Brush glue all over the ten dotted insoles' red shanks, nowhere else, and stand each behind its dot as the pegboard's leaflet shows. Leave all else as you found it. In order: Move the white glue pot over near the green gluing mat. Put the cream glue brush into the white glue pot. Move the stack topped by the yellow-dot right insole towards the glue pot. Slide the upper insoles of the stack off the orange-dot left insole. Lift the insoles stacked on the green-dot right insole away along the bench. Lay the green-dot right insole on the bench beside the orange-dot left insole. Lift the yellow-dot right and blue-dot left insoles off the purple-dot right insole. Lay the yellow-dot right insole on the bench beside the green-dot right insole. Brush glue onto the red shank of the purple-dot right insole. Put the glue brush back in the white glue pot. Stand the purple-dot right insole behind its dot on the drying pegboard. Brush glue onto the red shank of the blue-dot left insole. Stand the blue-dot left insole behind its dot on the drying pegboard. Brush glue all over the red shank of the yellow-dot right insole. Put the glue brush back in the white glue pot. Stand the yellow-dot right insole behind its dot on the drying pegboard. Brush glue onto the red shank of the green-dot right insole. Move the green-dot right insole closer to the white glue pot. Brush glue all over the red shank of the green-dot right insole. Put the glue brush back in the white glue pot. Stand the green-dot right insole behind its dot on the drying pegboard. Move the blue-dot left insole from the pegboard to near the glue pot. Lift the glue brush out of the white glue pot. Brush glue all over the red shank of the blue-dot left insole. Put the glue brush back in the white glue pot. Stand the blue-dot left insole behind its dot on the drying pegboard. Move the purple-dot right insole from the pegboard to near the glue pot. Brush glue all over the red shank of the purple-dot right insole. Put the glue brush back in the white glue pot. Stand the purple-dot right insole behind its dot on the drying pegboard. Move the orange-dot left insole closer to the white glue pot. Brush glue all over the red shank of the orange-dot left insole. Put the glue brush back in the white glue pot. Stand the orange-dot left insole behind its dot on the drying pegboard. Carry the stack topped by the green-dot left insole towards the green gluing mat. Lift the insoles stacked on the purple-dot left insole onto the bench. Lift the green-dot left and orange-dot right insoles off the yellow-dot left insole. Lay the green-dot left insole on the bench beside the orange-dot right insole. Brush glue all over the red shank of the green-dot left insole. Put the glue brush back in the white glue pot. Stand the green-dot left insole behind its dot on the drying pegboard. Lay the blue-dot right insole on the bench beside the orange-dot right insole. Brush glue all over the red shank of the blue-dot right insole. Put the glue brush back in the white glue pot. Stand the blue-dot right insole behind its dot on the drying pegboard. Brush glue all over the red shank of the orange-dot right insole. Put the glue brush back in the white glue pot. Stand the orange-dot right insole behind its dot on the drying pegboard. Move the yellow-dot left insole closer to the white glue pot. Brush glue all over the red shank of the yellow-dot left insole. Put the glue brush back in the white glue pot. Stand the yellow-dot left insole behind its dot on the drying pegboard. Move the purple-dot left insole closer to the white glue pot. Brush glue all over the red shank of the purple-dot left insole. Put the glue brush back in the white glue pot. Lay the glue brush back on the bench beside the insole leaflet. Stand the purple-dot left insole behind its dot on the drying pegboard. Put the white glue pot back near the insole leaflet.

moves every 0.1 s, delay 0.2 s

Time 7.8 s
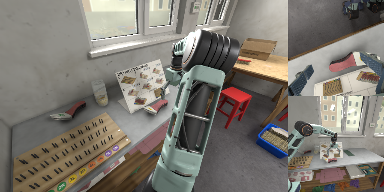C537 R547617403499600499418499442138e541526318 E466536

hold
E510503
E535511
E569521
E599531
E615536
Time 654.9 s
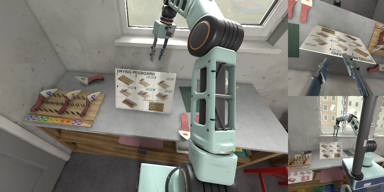C549 R522599407482598495410482460046e548536323 E506549

B500461500
B501461500
B501462500
B501462501
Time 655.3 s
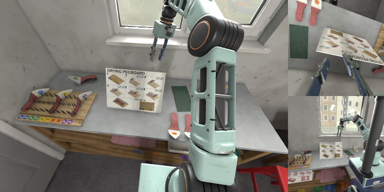C549 R522599407482598495410482460046e548536323 E506549

B501463501
B501465500
B500466500
B500467500
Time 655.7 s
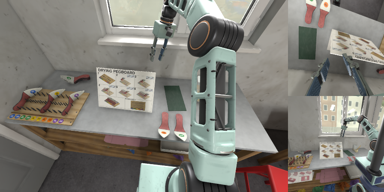C549 R522599407482598495410482460046e547536323 E506549

B501469500
B501469500
B501470500
B500472500
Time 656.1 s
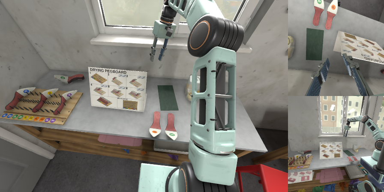C549 R522598407482598496410482460046e548536323 E506549

B500474500
B500476500
B501477500
B501479500
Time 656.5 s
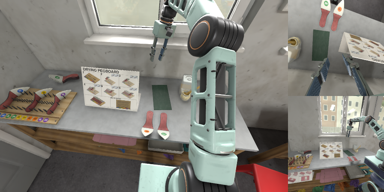C549 R522599407482598495410482460046e548536323 E506549

B500481500
B500482500
B500484500
B500487500
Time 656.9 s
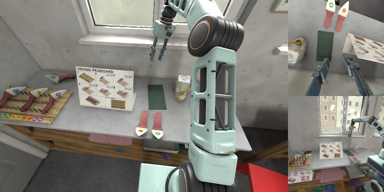C549 R522599407482598495410482460046e548536323 E506549

B500489500
B501490500
B501492500
B500494500
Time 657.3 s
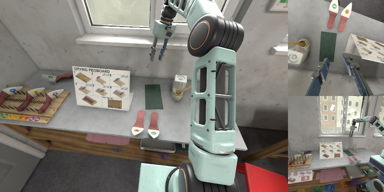C549 R522599407482598495410482460046e548536323 E506549

hold
hold
hold
hold
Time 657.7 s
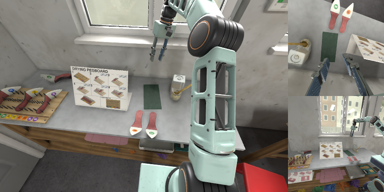C549 R522599407482598495410482460046e548536323 E506549

hold
R506504502499505500500
R514509505498511500500
R526516508497520499500
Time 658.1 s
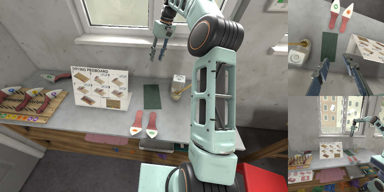C549 R522599407482598495410482460046e548536323 E506549

R535522510496527499500
R541526510496531499500
R543527509495532499500
R543527507495533499500
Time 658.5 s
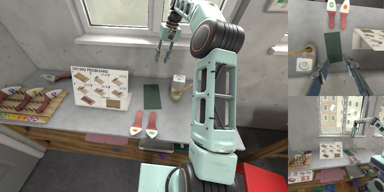C549 R532605410482598496402482488046e551539325 E506549

R542526506496532498500
R543526503496531498500
R543527502496532499500
R543527501495532499500
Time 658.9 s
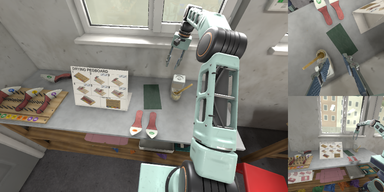C549 R551617414483598497409485538046e557544328 E506549

R543527498495532499500
R543527496496532499500
R543527495496531499500
R543526494496531499500
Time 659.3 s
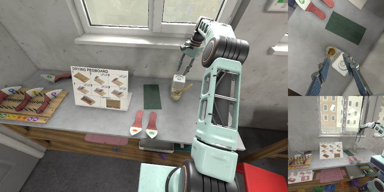C549 R570629414483599498437491578046e564550330 E506549

R540526493496530499500
R531520493497523499500
R519512495498514499500
R508505498499507499500
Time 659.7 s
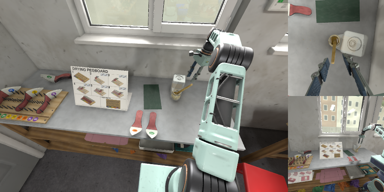C549 R589641412483599499480498598046e571556331 E506549

hold
hold
R500500500
R500500499500500500490
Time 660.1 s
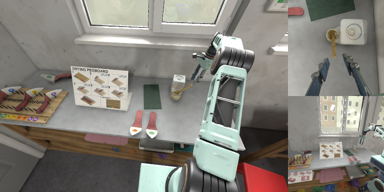C549 R594644411484599499494500600046e573558331 E506549

R496503498500503500500
R493506497499507500500
R492511497499507500500
R493515498500505500500
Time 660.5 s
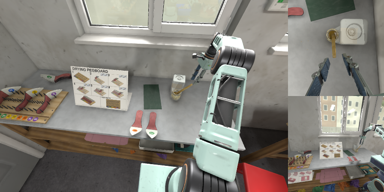C549 R593645410484599499496500600039e573557330 E506549

R495518500
R497517500
R498517500
R498513500
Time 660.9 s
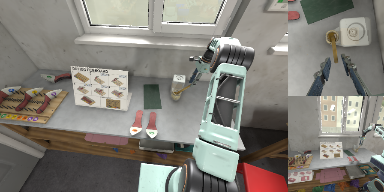C549 R590651409484599500504501600036e571556331 E506549

R498507500
R499502500
R500500500
R500500500500500500474
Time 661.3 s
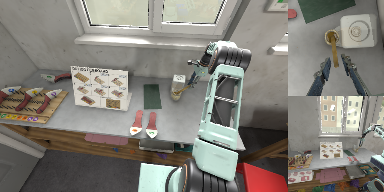C549 R589656409484599500504501600036e571558331 E506549

hold
hold
hold
hold
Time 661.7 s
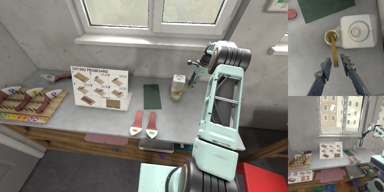C549 R589656409484599500504501600033e571558332 E506549

hold
hold
R501500500500500500496
hold
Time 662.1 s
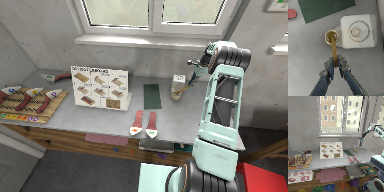C549 R589656409484599500504501600013e571558332 E506549

hold
hold
hold
hold
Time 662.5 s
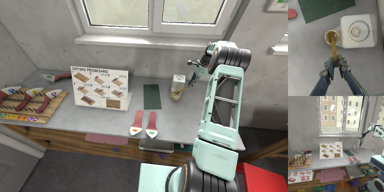C549 R590656409484599500503501600013e571558332 E506549

R496496500500500496500
R492491500500500492500
R489487500500499490500
R489486500499499489500
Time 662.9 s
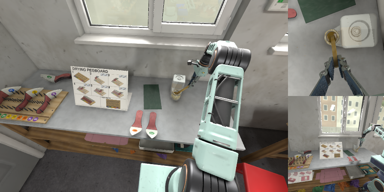C549 R590656409485599500504501600013e570556331 E506549

R489485500499500489500
R489485499500500489500
R490483499500499489500
R492480500499500490500
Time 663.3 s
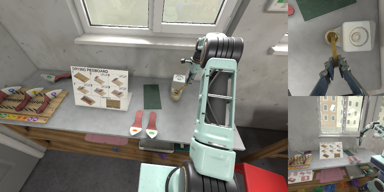C549 R584650409502600500503500600013e559549330 E506549

R494477501499500491500
R496476500499500492500
R497481500500500494500
R497488500500500496500
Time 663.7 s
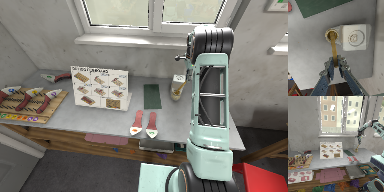C549 R581642409518598500502500600013e549543328 E506549

R498494500
R499496500500500499500
R500497500500500499500
R499497500
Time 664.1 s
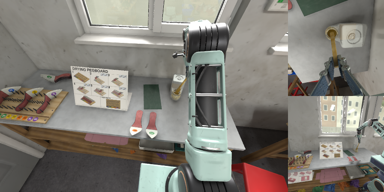C549 R580635409524597500502500600013e545541327 E506549

R498497500500500499500
R498497500
R498498500500500499500
R499498500
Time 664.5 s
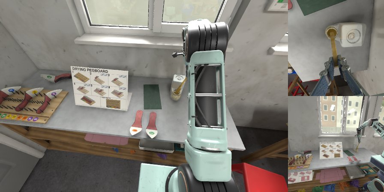C549 R579634409525597500502500600013e544540326 E506549

R499497500500500499500
R499497500
R498497500499500499500
R499497500
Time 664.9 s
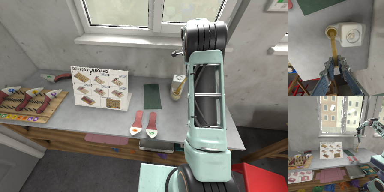C549 R579633409527596500502500600013e543540326 E506549

R499498500500500499500
R499497500
R498497500500500499500
R499497500
